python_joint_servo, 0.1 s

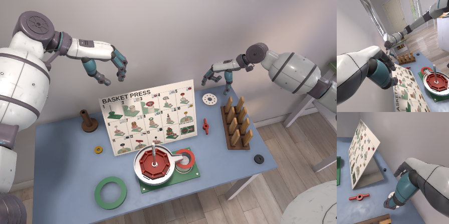R joints 81 60 -54 88 98 -60 -10, 768 -337 164, -17 28 -95, 84 54 1, 65, tips 22 0 153, 21 116 155, 9 55 93. L joints 128 40 -89 71 143 -83 -63, 776 137 458, -13 -22 -97, 12 96 -23, 25, tips 21 -35 153, 30 -80 154, 6 -80 154. Torso joints 441. Base. Camera 248 231 1018, 48 -28 -83, -48 -88 3
right.servo_j([1.421, 1.052, -0.936, 1.544, 1.714, -1.050, -0.183])
right.gripper.move(0.065)
right.move_thumb(0.022, 0.000, 0.153)
right.move_index(0.021, 0.116, 0.155)
right.move_middle(0.009, 0.055, 0.093)
left.servo_j([2.240, 0.697, -1.555, 1.243, 2.503, -1.445, -1.091])
left.gripper.move(0.025)
left.move_thumb(0.021, -0.035, 0.153)
left.move_index(0.030, -0.080, 0.154)
left.move_middle(0.006, -0.080, 0.154)
torso.move(0.441)
base.move(0.000, 0.000, 0.000)

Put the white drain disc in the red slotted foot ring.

right.servo_j([1.389, 1.008, -0.959, 1.444, 1.720, -1.000, -0.277])
right.move_index(0.021, 0.116, 0.154)
left.servo_j([2.240, 0.697, -1.554, 1.242, 2.504, -1.445, -1.091])
left.gripper.move(0.024)
